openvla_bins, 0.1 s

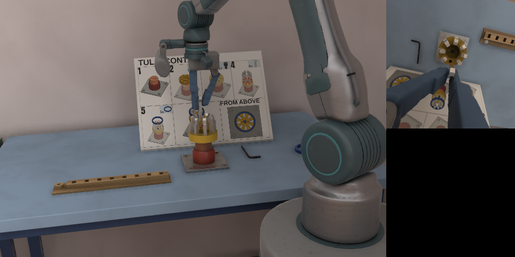R 14 -67 1246, 3 95 30, -100 5 -6, 6. Camera 491, -4 -95 -32

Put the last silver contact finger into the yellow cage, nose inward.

128 134 130 128 128 128 0
